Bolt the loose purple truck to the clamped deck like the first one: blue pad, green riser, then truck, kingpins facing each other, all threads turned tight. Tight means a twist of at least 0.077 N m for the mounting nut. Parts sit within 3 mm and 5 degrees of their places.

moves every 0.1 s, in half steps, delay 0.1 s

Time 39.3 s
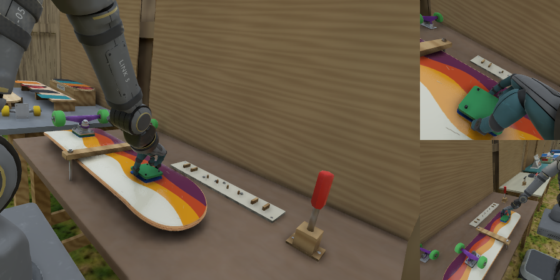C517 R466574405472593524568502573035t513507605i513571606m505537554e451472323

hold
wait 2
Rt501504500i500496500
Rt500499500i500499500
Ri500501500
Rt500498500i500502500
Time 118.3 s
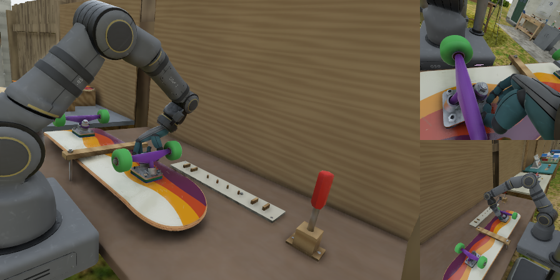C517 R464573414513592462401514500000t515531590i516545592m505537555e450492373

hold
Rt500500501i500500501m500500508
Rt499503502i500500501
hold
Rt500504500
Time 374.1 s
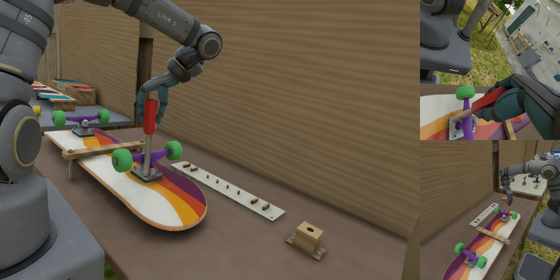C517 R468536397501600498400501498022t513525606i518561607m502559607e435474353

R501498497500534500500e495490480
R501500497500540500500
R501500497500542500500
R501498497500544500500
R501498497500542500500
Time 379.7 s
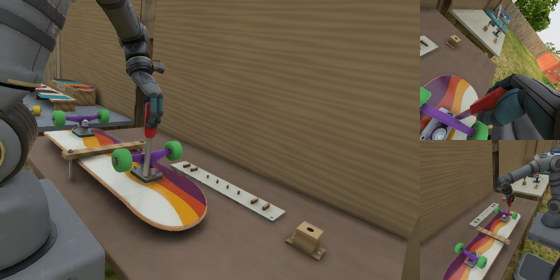C517 R468538397500600500556500417022t512522604i518557606m503555605e450472341

Rt501510498i500492498m500497499
Rt501508498i499494498m500498499
Rt501505499i499496499m500499499
Rt500502500i500498500m500499500
R502500499498498501500t500501500i501500500m500500501
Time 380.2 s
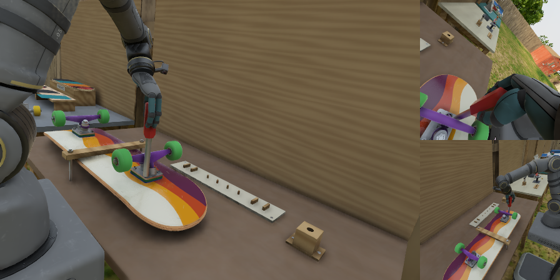C517 R467538397500600500552500415022t512522605i518558606m503556605e451472342

R501500497498490501500t500499500i500501500m500501500
R501500497500478500500t500499500i500502500m500502500
R503498497502440499500t500498500i500502500m500503500
R506496498502400499500t500495500i500505500m500506500
R504494499500368500500t501493499i500506499m500507499
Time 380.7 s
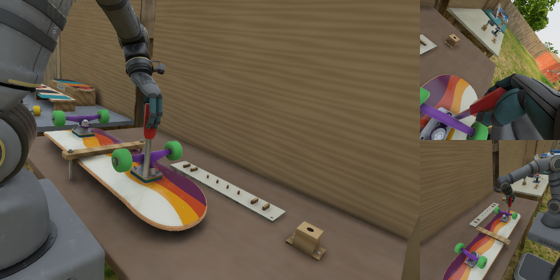C517 R467538397500600500563500422027t512520605i518560606m503558606e448471340

R500492500497358499500t501495499
R501494502499354498500t501498500i499502500m501503500
R503498503501352497500
R504500501502350499500
R504502501502352499500i500499500
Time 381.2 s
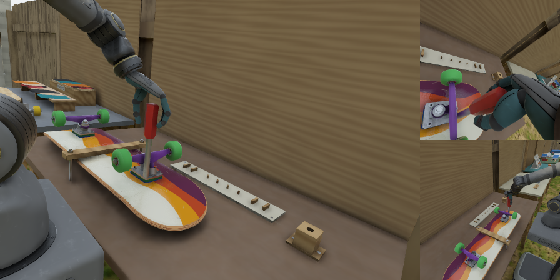C517 R467538397499600499599501511039t513514604i518566606m503565605e414470321

R504502501502356499500
R505502502502362499500
R505500502502364499500
R504498501499364498500
R504496501500358500500
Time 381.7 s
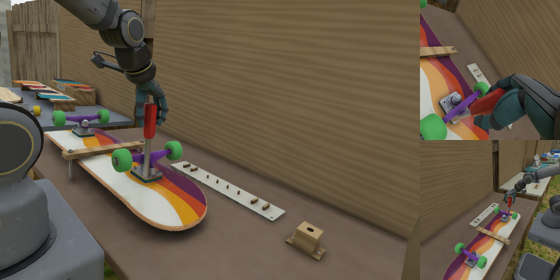C517 R467538397499600500540500592039t513514605i518565606m504565606e426470305

R503492503502354499500
R503498501503354501500
R504504499502358499500
R504504499504388499500
R502500499504434499500
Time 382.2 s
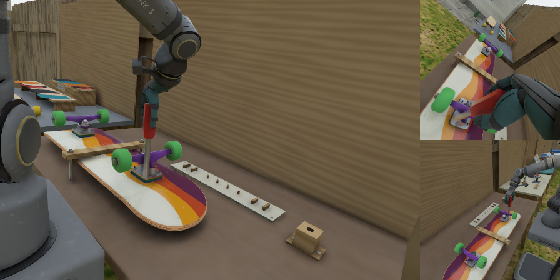C517 R467538397499600499440501580039t513514605i518565606m504565606e441468318

hold
hold
hold
hold
hold
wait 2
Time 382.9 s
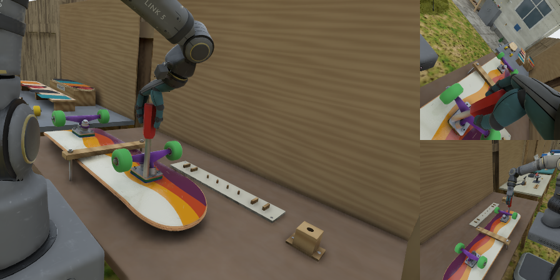C517 R467538397500600500420500560039t513514605i518565606m504565606e439468330

R502502499
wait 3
R502498499500498500500t500501500i500499500m500499500
Rt500505500i500494500m500494500
R502498499498496501500
R503500501498496501500t500505500i500494500m500494500
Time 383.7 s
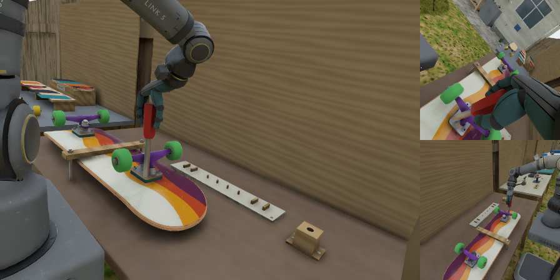C517 R467538396500600500420500560036t513515605i518563606m504563606e439468330

R503500501t500505500i500495500m500495500
R503498501500508500500t500505500
R501498502500528500500t500503499i500497499m500499499
R503498501500570500500t500509498i500493498m500497499
R503498501500610500500t501515496i500490497m500495498
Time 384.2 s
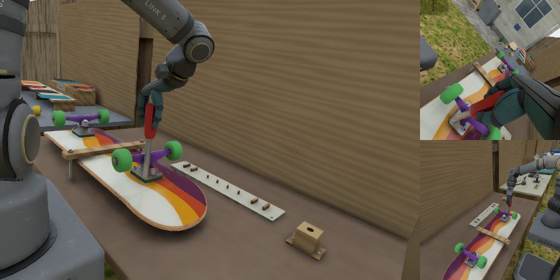C517 R468538397500600499422500562025t513520605i518557606m504557606e439468329

R503498501502636499500t502516495
R502498499502646499500t502517495i499489497m500493498
R503500501502644499500
R503502501502640499500t502516496
R503502501502636499500
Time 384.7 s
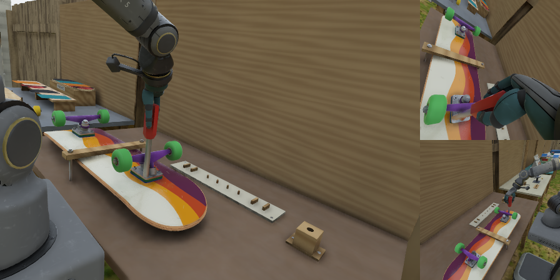C517 R468538396500600499502501600023t512521604i518556605m504557605e436470304

R501500502502636499500
R501498502502640499500
R501498502502644499500
R501496502502648499500
R503496501502650499500
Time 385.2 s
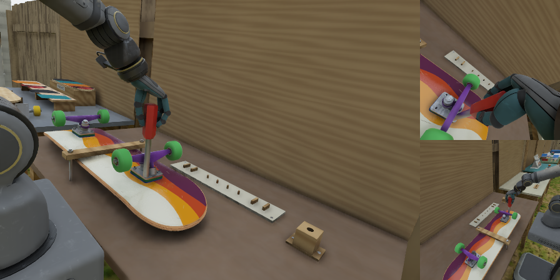C517 R468538396500600499586501551023t513521604i518556605m504557605e414471313

R503498501501648497500t502515496i500490497m500495498
R504500499502642499500
R502498499502642499500t502514496i500491497e698506590
R502498499502642499500
R500500500497610499500t502515496
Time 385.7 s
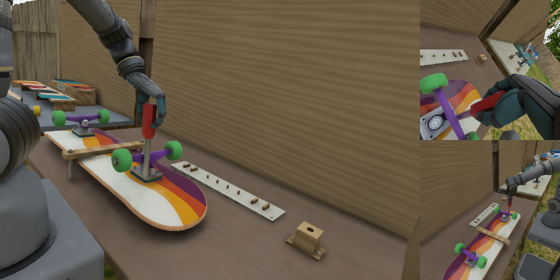C517 R468538397499600501586501449023t513521604i518555605m503557605e435468333

Rt502516496i499490497
R497500499497524499500t502517495m500494498
R499500498
hold
hold
